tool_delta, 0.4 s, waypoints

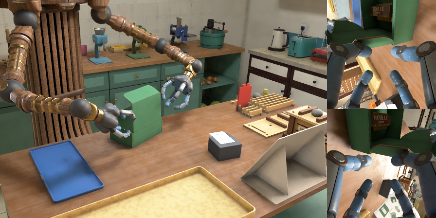R -162 648 1343, 52 54 66, 78 -62 -12, 60, tips 0 -39 179, 39 0 179, 0 40 179, -41 0 179. L 52 646 1623, -50 53 -68, -32 62 72, 60, tips 0 40 178, 40 0 178, 0 -40 179, -40 0 179. Base. Camera 807, 1 39 92, 100 -2 0

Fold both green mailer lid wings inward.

R521496521499500498485t500508500i493500500m500492500r507500500 L521504522501499501488t500494500i495500500m500506500r506500500 B500500500
